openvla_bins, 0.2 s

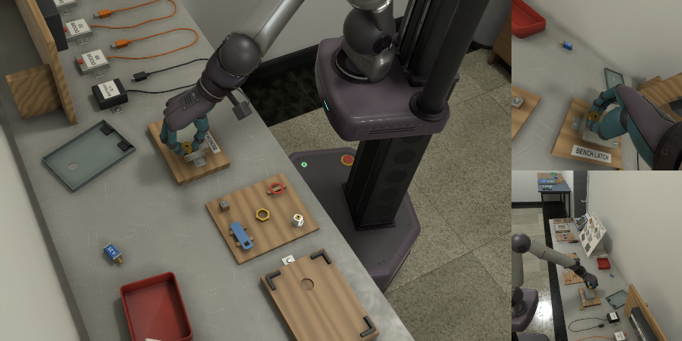R -140 -51 1214, -5 59 81, -94 24 -23, 15, tips 16 32 124, 24 61 125, 6 62 125, -10 43 56, -22 41 51. Base. Camera 1013, 6 -59 -80

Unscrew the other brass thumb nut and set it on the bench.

128 128 129 131 102 94 2 128 128 128 128 128 128 128 128 128 128 128 128 128 128 128 128 128 128
